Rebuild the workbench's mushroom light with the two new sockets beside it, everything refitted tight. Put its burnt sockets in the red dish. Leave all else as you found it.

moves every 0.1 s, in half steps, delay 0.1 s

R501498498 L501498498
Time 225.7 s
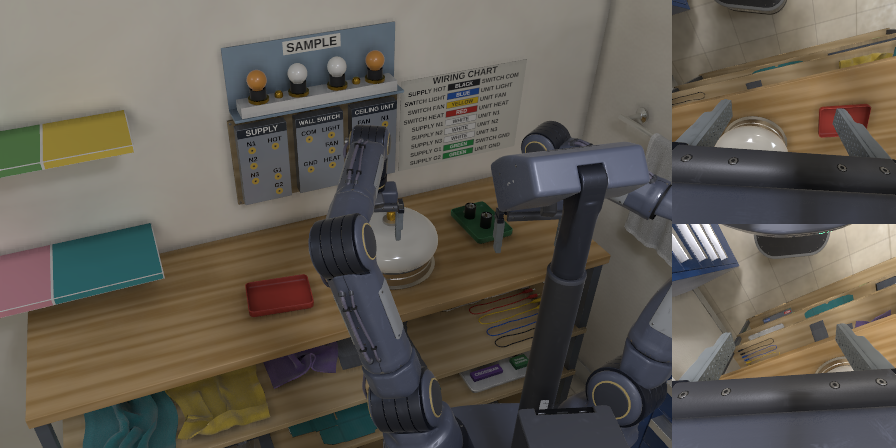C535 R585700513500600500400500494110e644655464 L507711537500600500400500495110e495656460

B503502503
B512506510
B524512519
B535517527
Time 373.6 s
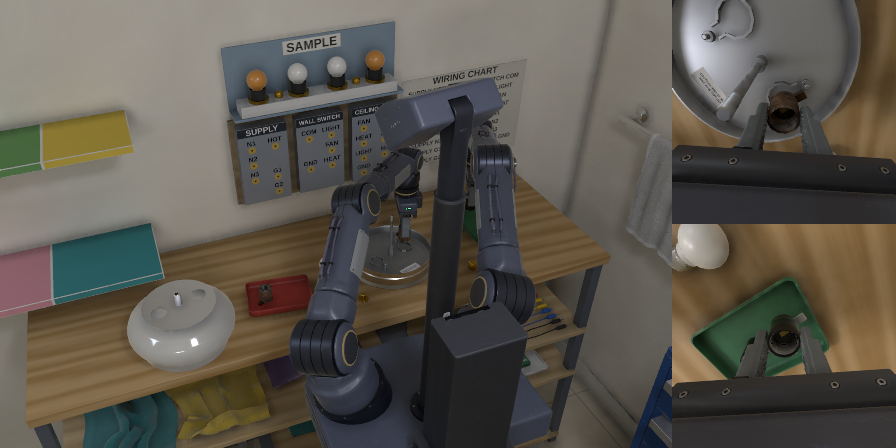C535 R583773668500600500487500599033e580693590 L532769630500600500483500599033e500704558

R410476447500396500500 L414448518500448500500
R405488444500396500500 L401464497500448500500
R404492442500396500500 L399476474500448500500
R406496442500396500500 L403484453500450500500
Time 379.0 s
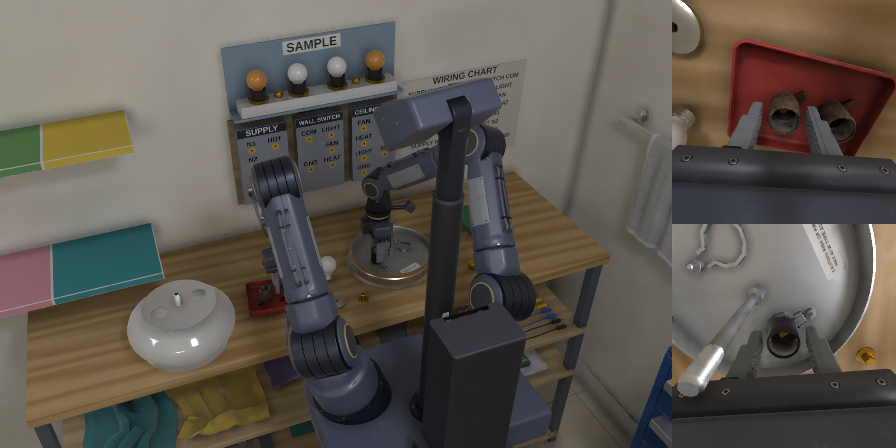C535 R515780611500600500521500402046e570676576 L454784581500600500406500465046e461668527

R525444476500518500500 L538442497500504500500
R552450457500534500500 L571454496500506500491
R578466463500542500500 L593474493500508500500
R592480482500544500500 L599492493500508500491
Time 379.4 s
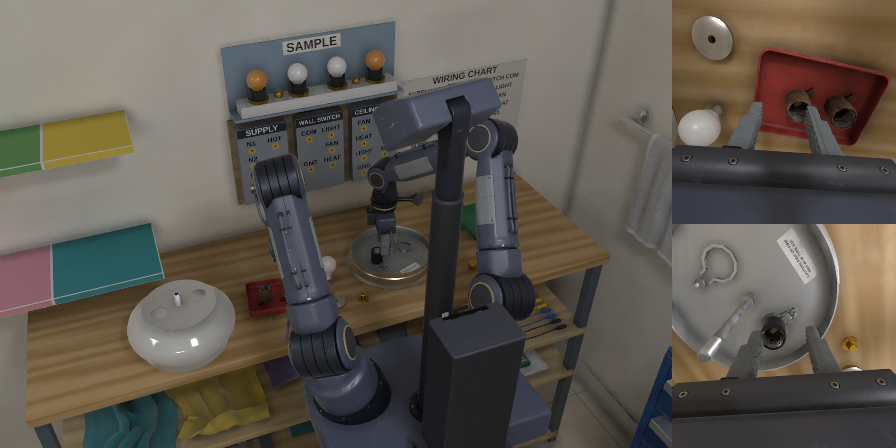C535 R522769605500600500504500400046e579667566 L465773581500600500405500468037e467663521

R596490506500544500500 L601502495500508500500
R594496525498544499500 L601506493500508500496
R590498541498544499500 L599510491500508500500
R588500551500544500500 L597510494500508500497
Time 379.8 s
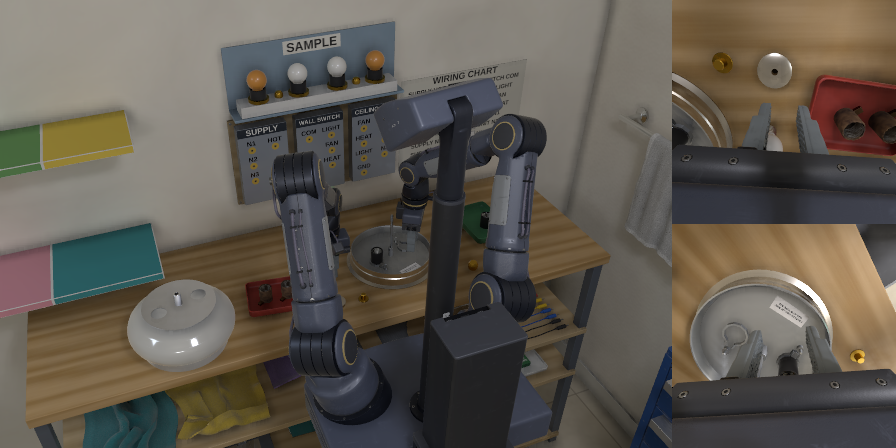C535 R543768608500600499471499404046e588664561 L487774580499600500403499474027e477662523

R585502556502544500500 L589510493500508500500
R580502559500542500500 L570508494501506498500
R576504562500542500500 L540504495
R573504565500542498500
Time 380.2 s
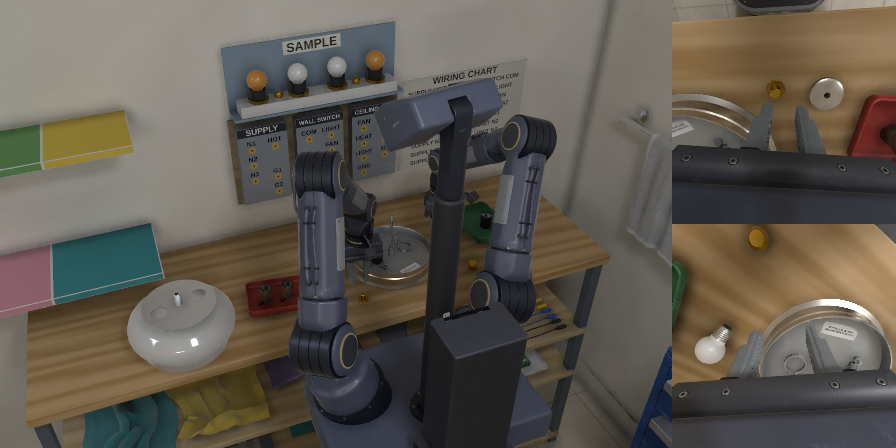C535 R561768621499600499442499419046e592666563 L504776579500600500402500479024e484663525

R571502567501544498500 L500500498500500500500
R572504569502544500500
R570504570502542500500 L500498498
R572504569500544500500
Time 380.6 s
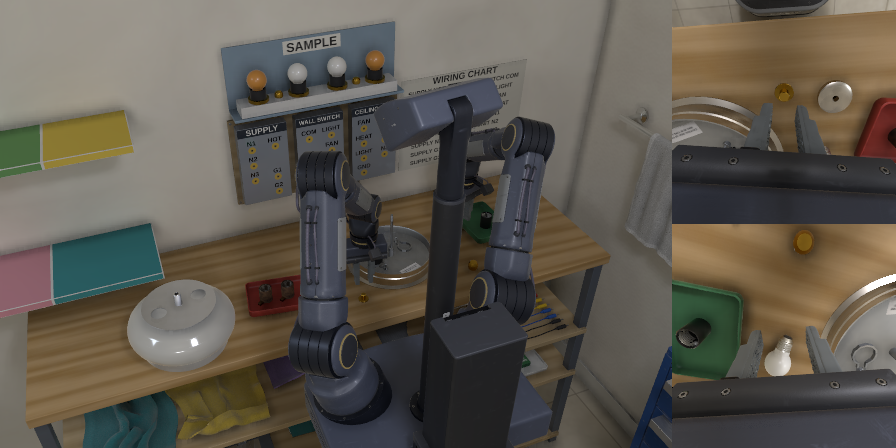C535 R577769636500600500418499442046e593672571 L505776579500600500402500479024e485663525

R569504568500544500500
R567504568502542500500
R559504560502538500500
R548502548502530500500
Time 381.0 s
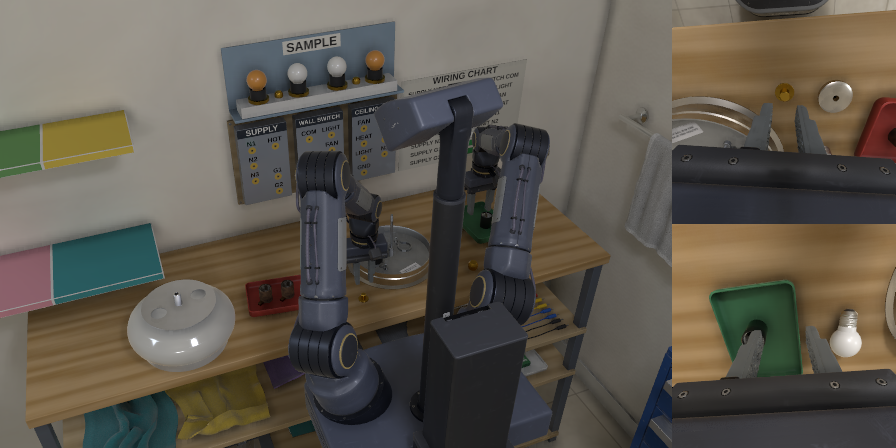C535 R592771651499600500404499471046e595682580 L505776579500600500402500479024e485663525

R529500528502518500500
hold
R499498496
hold
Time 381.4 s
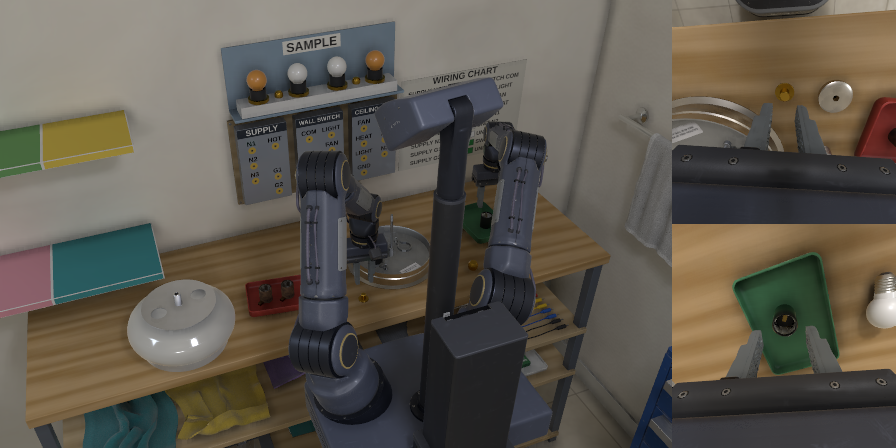C535 R598771657499600500402499482046e595685582 L505776579500600500402500479024e484663525

hold
hold
R498496499
L497500497
R497496497
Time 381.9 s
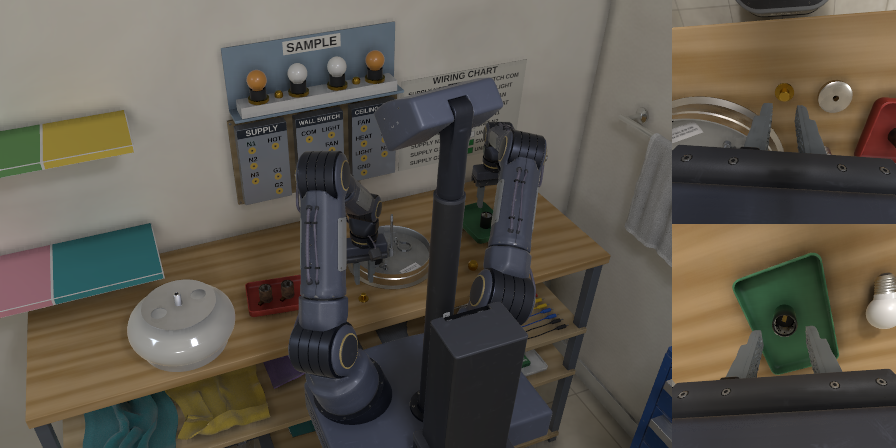C535 R598771657499600500402500482046e595685582 L505776579500600500402500479024e484663525

hold
hold
hold
R500502498500542500500 L500520498
R498506499500582500500 L500544498
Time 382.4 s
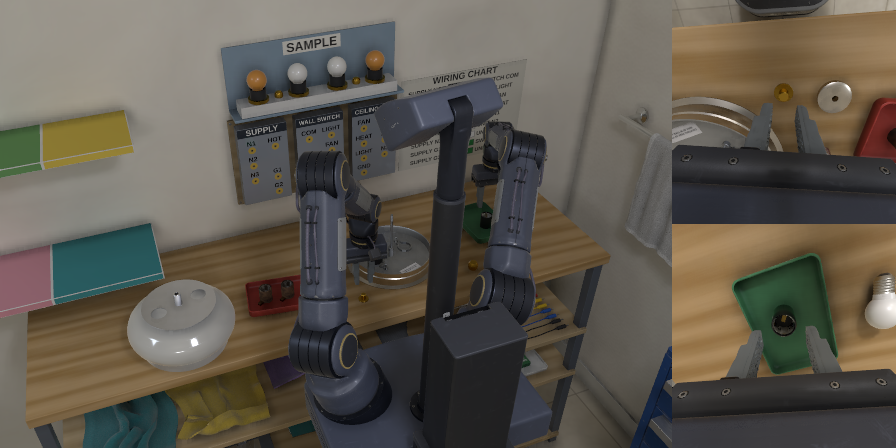C535 R598771657499600500401499486046e594685583 L505777579500600500402500479024e485664526

R498506500500596500500 L498554499
R498506500500598500500 L497550497
R500506498500600500500 L499540496
R498504499500598500500 L499528496500500500476
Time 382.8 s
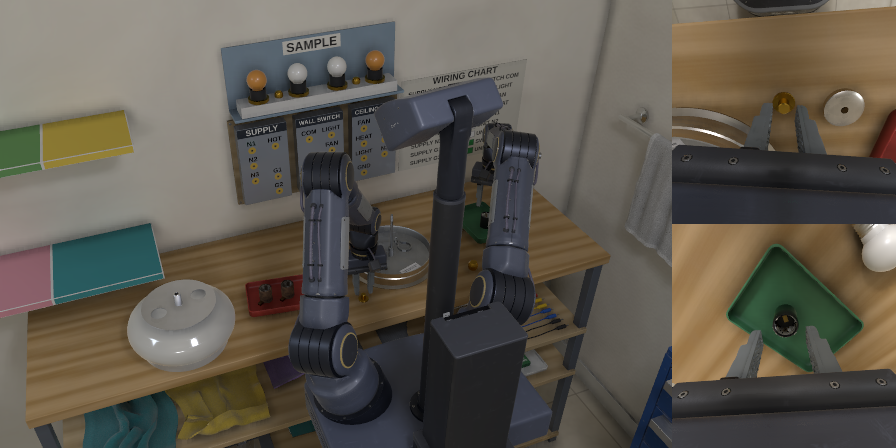C535 R597773657500600500417500555046e590685584 L504788579500600500402500479024e487669533

R500504498500598500500 L500514498
R498506499500598500500
R500506498500596500500e487508507 L500500498
R498506500500596500500
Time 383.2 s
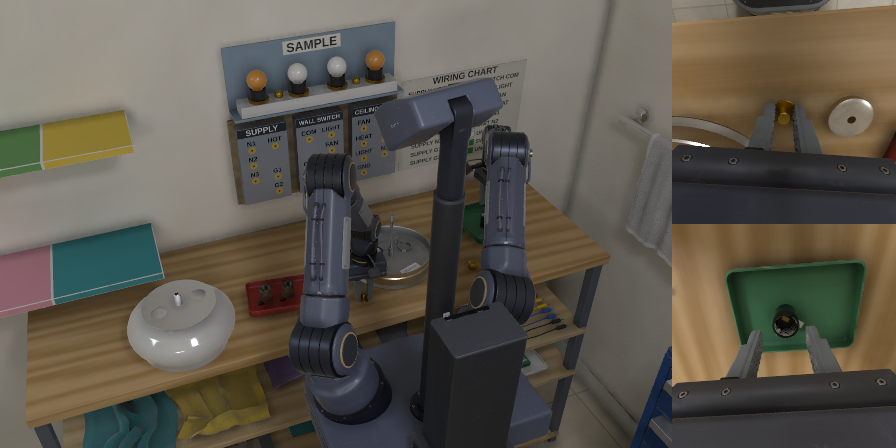C535 R597775657500600500476500597046e586686585 L505791579500600500402499479013e488670534

R500506500500598500500
R498506499500590500500
R498502499502556500500
hold
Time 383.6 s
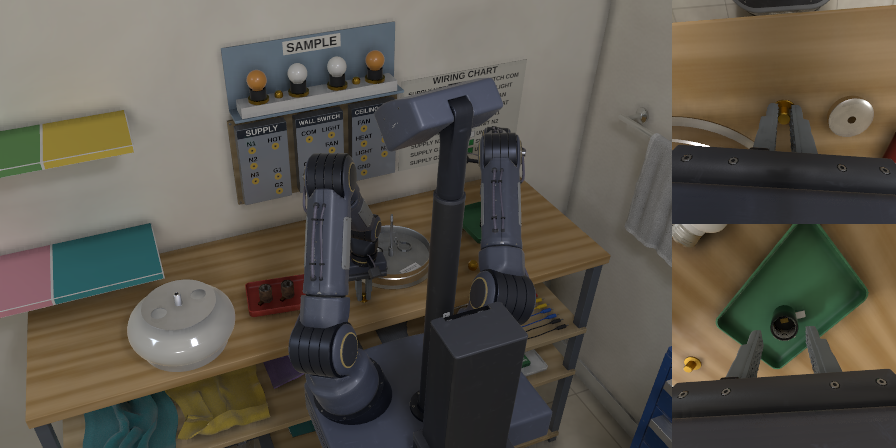C535 R597776658500600500542500591046e582687586 L505791579500600500402500479013e488670534

R500496498500504500500
R499496496
R499498496
R500502498500502500500 L500494498
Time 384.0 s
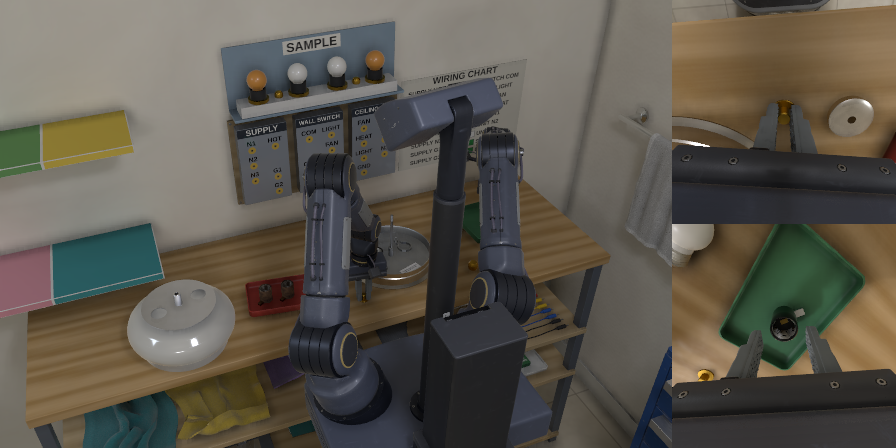C535 R597776658500600500546500589046e582687586 L505791579500600500402500479013e488670534

R500518498500524500500 L500470502
R500534498500544500500 L506442509
R497534497500532500500 L522434532500502500500
R499528496500512500482 L537440559
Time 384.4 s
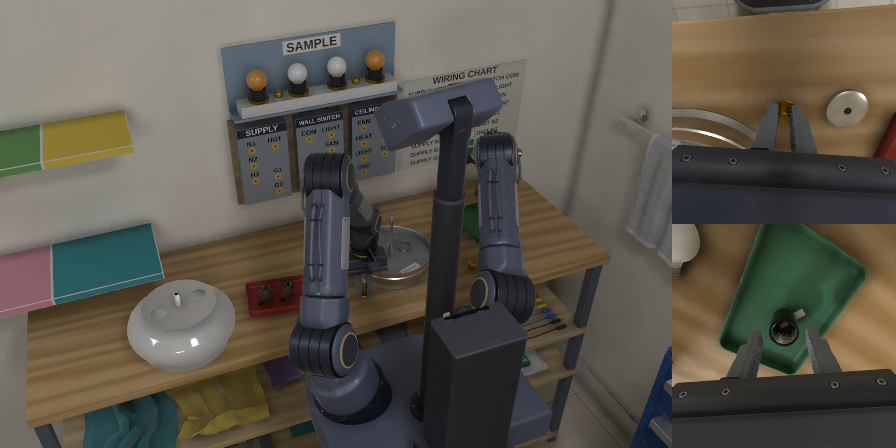C535 R597781658500600500562500578046e581690588 L506783580500600500402500479013e487667530

R500514498502502500500 L547460575500502500500
R500504498 L550476581
L547488575502502500500
L537496561502502500500
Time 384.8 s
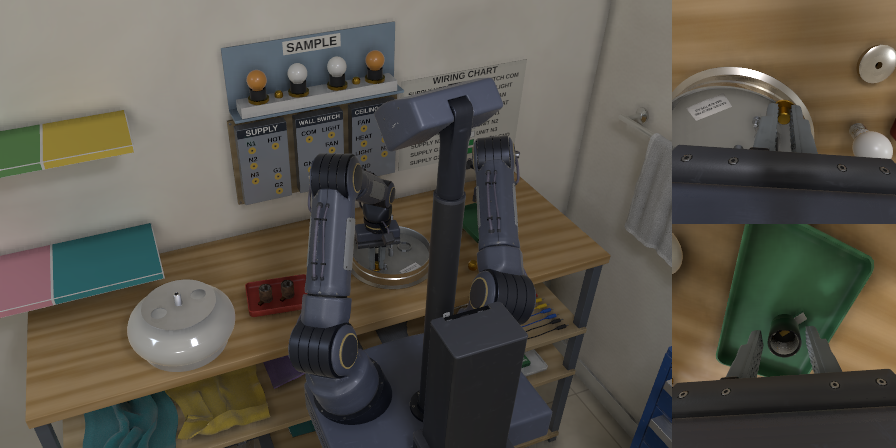C535 R597785658500600500564500577038e581691589 L516775597499600499402499480013e493673538

L523498536
hold
R497496497500500500494
hold
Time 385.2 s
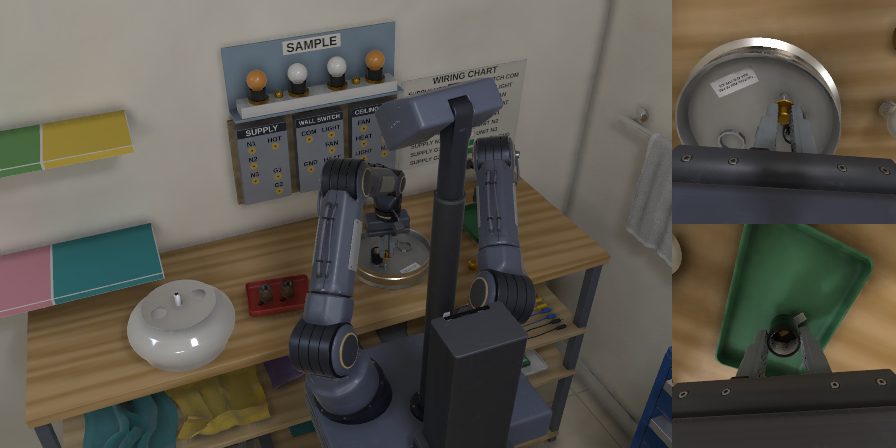C535 R597785658500600500564500577033e581691589 L520775604499600500402499481013e495676541

hold
hold
L498510499
L498522499
